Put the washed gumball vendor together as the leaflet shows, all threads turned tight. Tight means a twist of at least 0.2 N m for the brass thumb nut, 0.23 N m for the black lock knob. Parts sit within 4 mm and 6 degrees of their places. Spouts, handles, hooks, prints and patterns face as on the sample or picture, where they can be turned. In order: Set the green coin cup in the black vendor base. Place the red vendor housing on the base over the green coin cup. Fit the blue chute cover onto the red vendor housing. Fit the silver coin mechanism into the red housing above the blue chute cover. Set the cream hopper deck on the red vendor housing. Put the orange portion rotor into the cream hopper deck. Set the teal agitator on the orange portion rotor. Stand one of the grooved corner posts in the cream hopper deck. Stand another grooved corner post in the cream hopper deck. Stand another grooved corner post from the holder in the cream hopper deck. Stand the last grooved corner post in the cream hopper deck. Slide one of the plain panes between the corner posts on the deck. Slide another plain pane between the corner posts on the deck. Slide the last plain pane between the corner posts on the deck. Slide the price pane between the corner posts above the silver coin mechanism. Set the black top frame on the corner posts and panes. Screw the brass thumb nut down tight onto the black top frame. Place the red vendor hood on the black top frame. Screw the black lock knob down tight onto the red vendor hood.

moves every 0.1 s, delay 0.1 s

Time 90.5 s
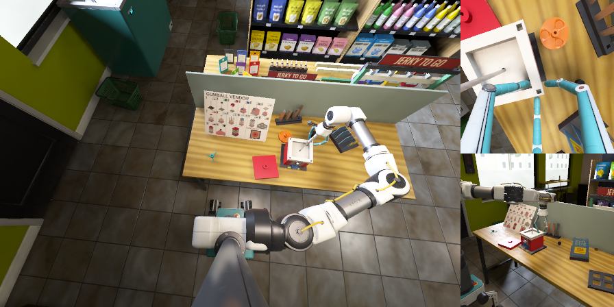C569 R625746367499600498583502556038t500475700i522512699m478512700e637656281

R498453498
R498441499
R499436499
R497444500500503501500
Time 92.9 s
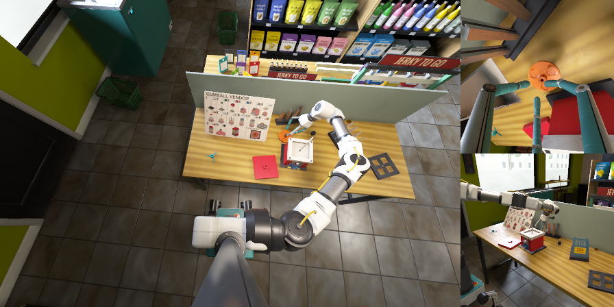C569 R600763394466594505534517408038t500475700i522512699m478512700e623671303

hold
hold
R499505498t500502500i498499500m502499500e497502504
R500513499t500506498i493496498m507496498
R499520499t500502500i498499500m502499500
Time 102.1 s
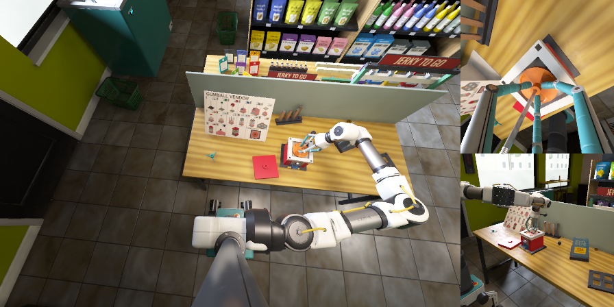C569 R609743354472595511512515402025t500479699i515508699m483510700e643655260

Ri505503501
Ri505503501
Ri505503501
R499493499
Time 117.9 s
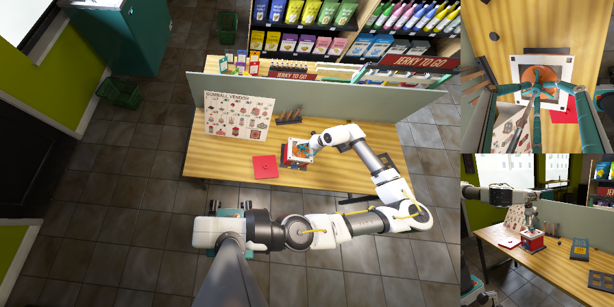C569 R608739354493597522435513425030t500479699i519510699m482510699e644655256

hold
R499496499
R499489499
R499481499
R498468499
R498458499
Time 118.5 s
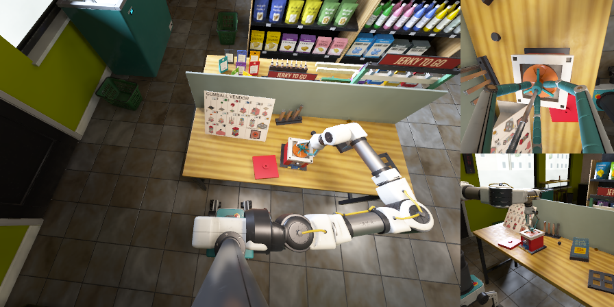C569 R608736354494597522435513425031t500479699i519511699m481511699e644654255

R498449499
R499445499
R499443499
R499444499
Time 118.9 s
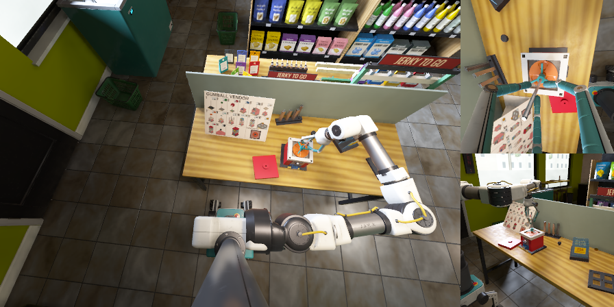C569 R608720354493597523435513425031t500479699i519511699m481511699e644653255

R498446499
R498451499
R499461499
R499472499
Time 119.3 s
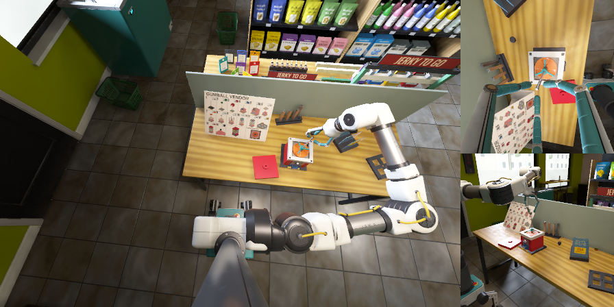C569 R608700354493597523435513425031t500479699i519511699m481511699e643650257

R499484499
hold
hold
hold
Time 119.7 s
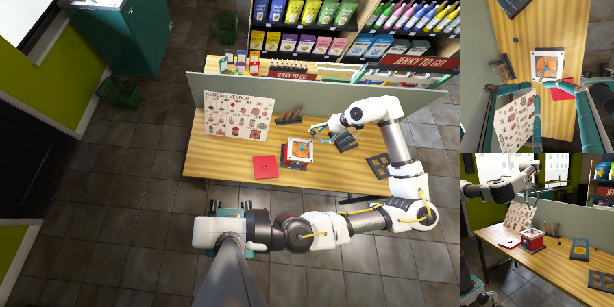C569 R608693354493597522435513425031t500479699i519511699m481511699e643649259

hold
B501496500
B502487500
B504477500
B506467501
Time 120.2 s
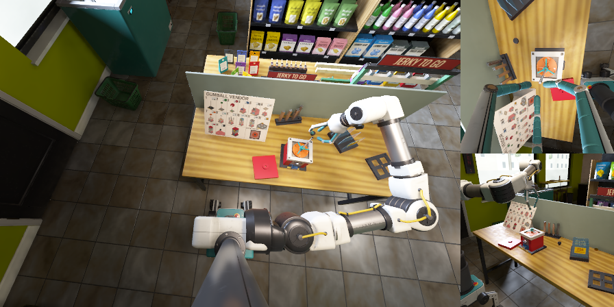C569 R609693354494597522436513425031t500479699i519511699m481511699e646649259

B507459501
B508453501
B509448500
B510444500
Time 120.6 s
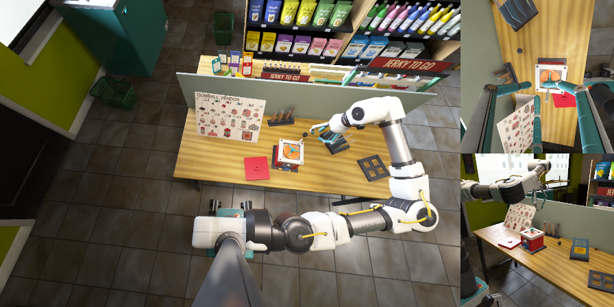C569 R611693354494597522435513425031t500479699i519511699m481511699e646649258

B511442501
B511442501
B511442501
B510444501
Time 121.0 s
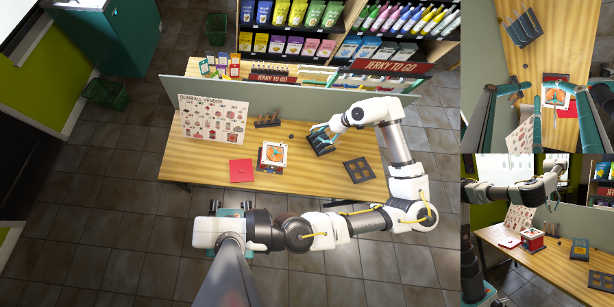C569 R609694354493597522435513425031t500479699i519511699m481511699e644649258

B509447501
B508452501
B508458500
B506466500
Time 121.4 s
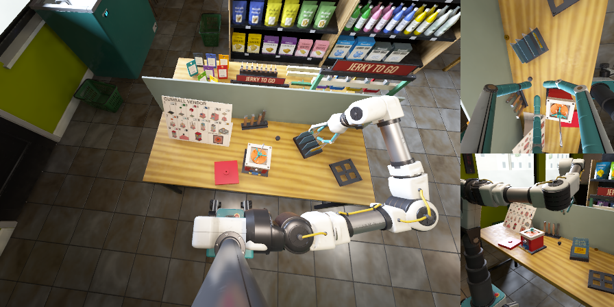C569 R608694354493597522435513425031t500479699i519511699m481511699e642649259

B505475500
B503484501
hold
hold
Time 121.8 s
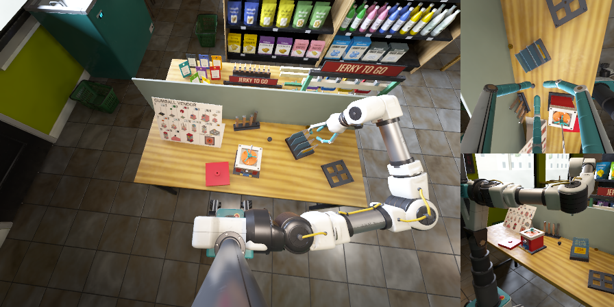C569 R606694354493597522435513425031t500479699i519511699m481511699e640649260

hold
hold
hold
hold
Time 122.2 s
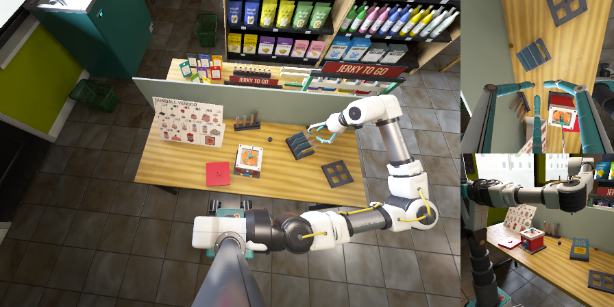C569 R607693354494597522436513425031t500479699i519511699m481511699e643649260

hold
hold
hold
hold
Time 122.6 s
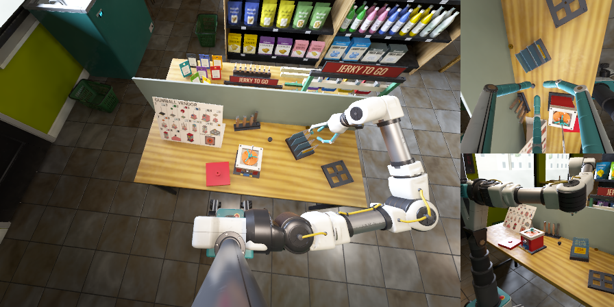C569 R608693354493597522435513425031t500479699i519511699m481511699e643649259

R494502504501493498500
R488505509502484495500
R481510516503474492500
R476513520503466490500
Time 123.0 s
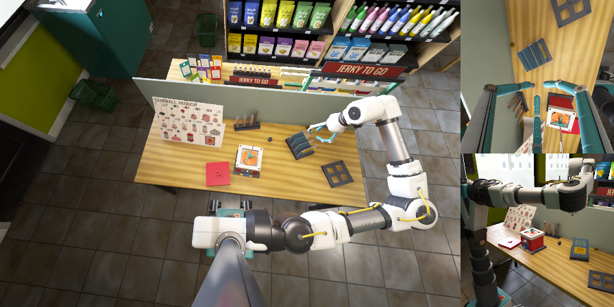C569 R607694356494597523442515420031t500479699i519511699m481511699e643649261

R473515523503462489500
R472515524503460488500
R472516524504460488500
R472515524504460488500
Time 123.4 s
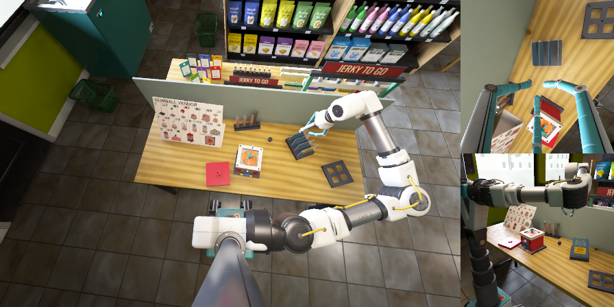C569 R600699363496597523478522405031t500479699i519511699m481511699e641649270

R472516524503460488500e491499526
R472515525503460488500e490499527
R472516524502460488500e488500528
R473516524502461487500e488502527
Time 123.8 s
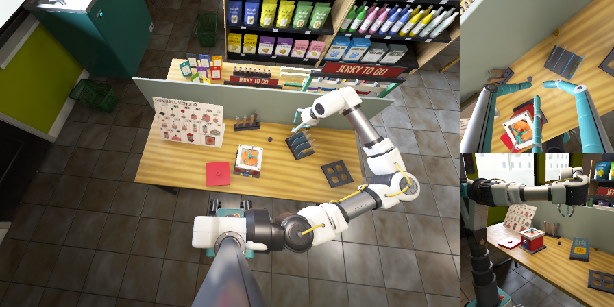C569 R589707374498597526536525410031t500479699i519511699m481511699e637649281

R473515524502461487500e486502528
R472515524502460487500e485503528
R472516524502460487500e485503526
R473516524502460486500e483502527
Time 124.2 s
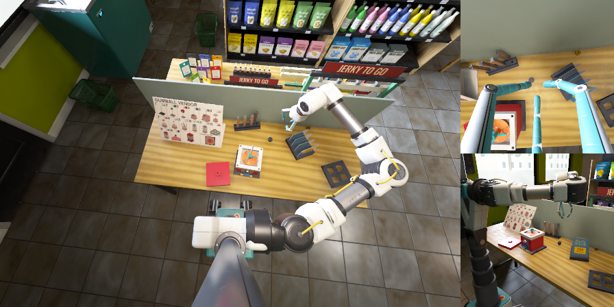C569 R581712382501596527574518435031t500479699i519511699m481511699e632649292

R473515524502461486500
R473516524501461486500
R473516524501461486500
R472516524500461486500
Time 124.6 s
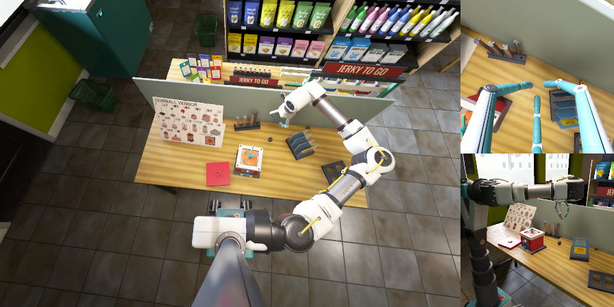C569 R571718392503595529599501485031t500479699i519511699m481511699e625649303

R472515524500461485500
R472515524500461485500
R473516524500460485500
R473516524500460485500
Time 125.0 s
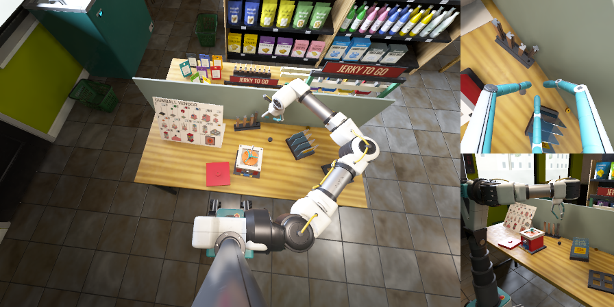C569 R562725401506595531593483533031t500479699i519511699m481511699e617651313

R473515524499461485500
R473516524499462484500e470501523
R473516523499463485500
R475516522499465486500
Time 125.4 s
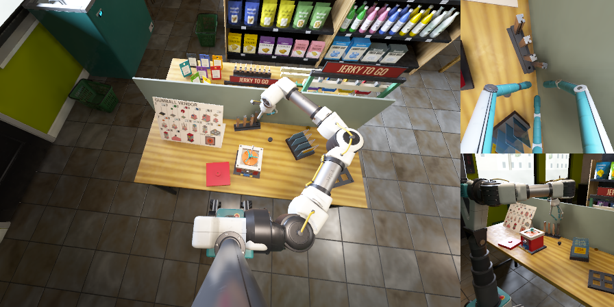C569 R553731411508594533562470572031t500479699i519511699m481511699e606652322

R480517516499472489500
R486516511500480492500
R493510505500489495500
R497504502
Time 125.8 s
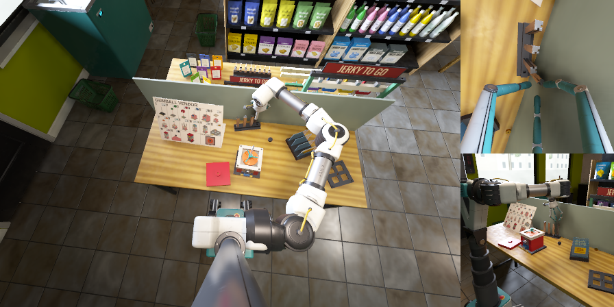C569 R546738418510593534527464590031t500479699i519511699m481511699e598654327

hold
hold
hold
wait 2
R500499498
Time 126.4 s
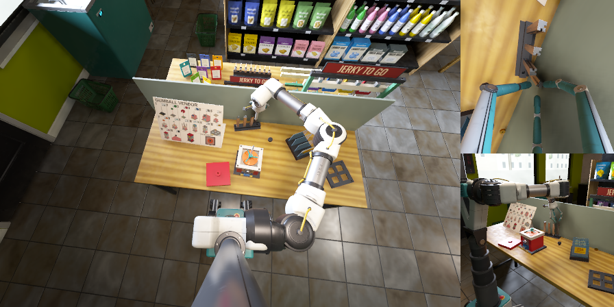C569 R545739419510593535522464591031t500479699i519511699m481511699e597654328

hold
hold
hold
hold
R499506501501500500500
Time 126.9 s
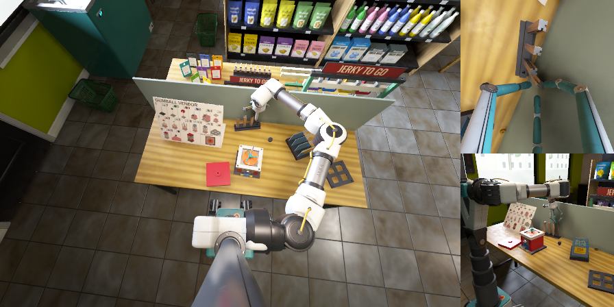C569 R545739418510593535522464591031t500479699i519511699m481511699e597654328

R500513503502500500500
R500519504503501500500
R500519505
R499519503
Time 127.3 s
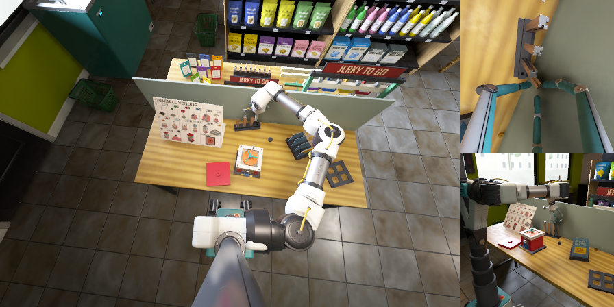C569 R546744420510593536523462590031t500479699i519511699m481511699e597656328

R499519502501500500500
R500517501
R500514500
R499509499
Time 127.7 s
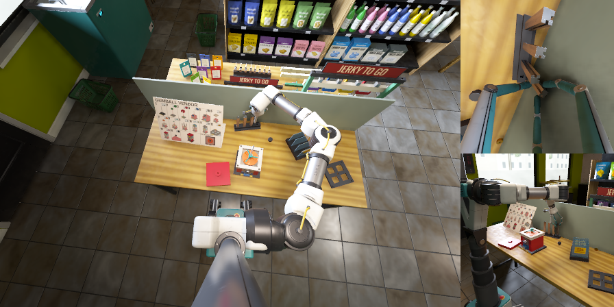C569 R546751421510592538523461589030t500479699i519510699m481511699e595660329

R499505499i500502500
hold
hold
Ri500502501
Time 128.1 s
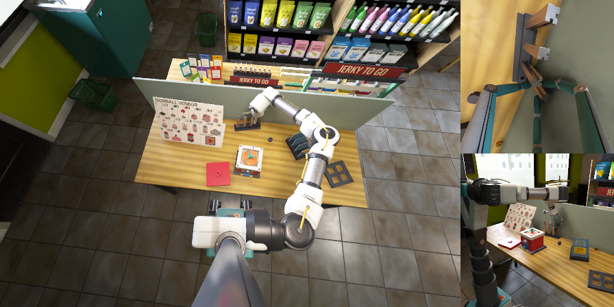C569 R546754421510592538523461589031t500479699i519510700m481511699e595661329

Ri500503501
hold
Rt500502500i497500500m502499500
Rt500504500i495498500m504498500
Rm504498500
Rt500504500i495497500m504498500
Rt500504500i495497499m504498500
Rt500504500i495497499m504498500
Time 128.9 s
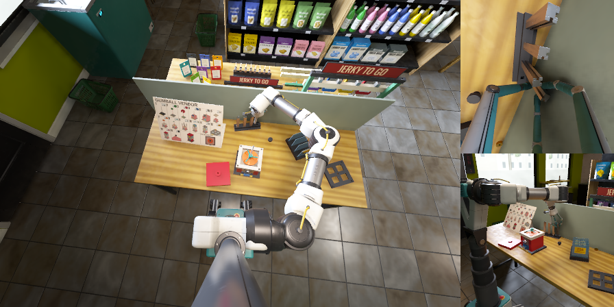C569 R546754421510592538523461589022t500482699i515509700m485509699e595661329

Rt500504501i500500499m500501500
Rt500504501i500501500m500501500
Rt500505500
Rt500506500
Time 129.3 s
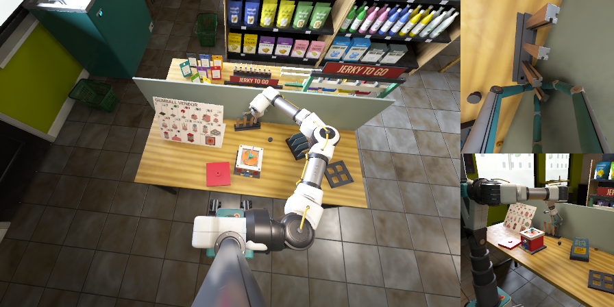C569 R546753421510592538523461589017t500488700i514507700m485508700e595661329

Rt500506500
Rt500505500
Rt500502498i495497498m505497498
Rt500505497i489494496m511494496
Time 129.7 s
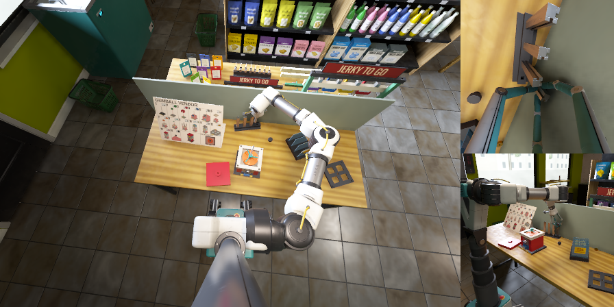C569 R546754421510592538523461589013t500495700i514508700m485509700e595661329

Rt500509495i485491494m515491494
R499498499i486493495m514493495
R499497499t500508497i486494495
R499492498t500507498
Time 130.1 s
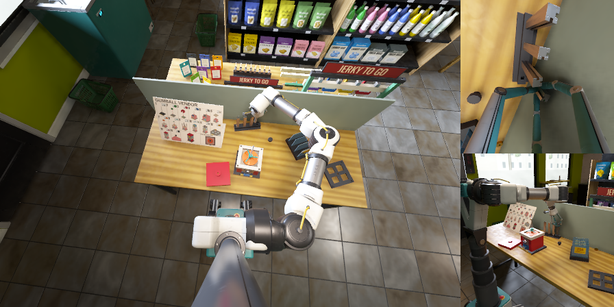C569 R546754421510592538523461589008t500497698i513506699m487506699e595661329

R499485497m514495495
R500480495i486494495
R501478492
R502477487
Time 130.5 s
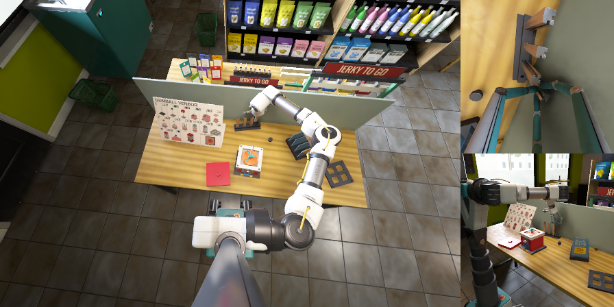C569 R546750420510592538523461589008t500497698i513506699m487506699e596660328

R502476482
R502475476
R503475471
R503477472
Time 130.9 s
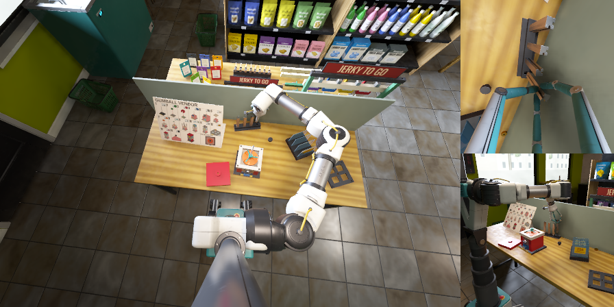C569 R547742415510592538523461589008t500497698i513506699m487507699e601655325

R502481476
R500487484
hold
R499497497t500506498i485494495m515495495
